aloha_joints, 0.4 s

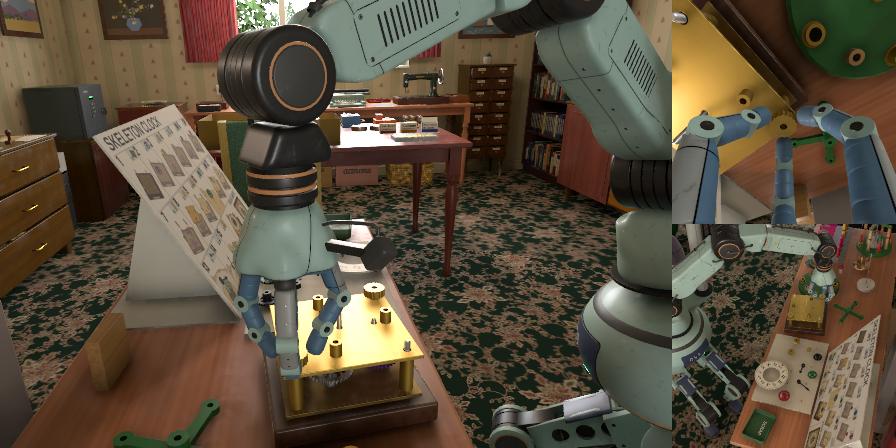R joints -51 35 69 -9 69 3, 372 463 96, -1 1 -100, 63 78 0, 29, tips 0 -22 146, 20 11 146, -20 12 146. Torso joints 143. Base. Camera 200 816 360, 32 -89 -33, -94 -33 -2
[-0.893, 0.616, 1.198, -0.158, 1.204, 0.045, 0.21, 0.000, -0.022, 0.146, 0.020, 0.011, 0.146, -0.020, 0.012, 0.146, 0.143, 0.000, 0.000, 0.000]

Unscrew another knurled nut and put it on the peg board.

[-0.895, 0.613, 1.205, -0.163, 1.195, 0.964, 0.21, 0.000, -0.023, 0.146, 0.020, 0.011, 0.146, -0.019, 0.011, 0.146, 0.143, 0.000, 0.000, 0.000]
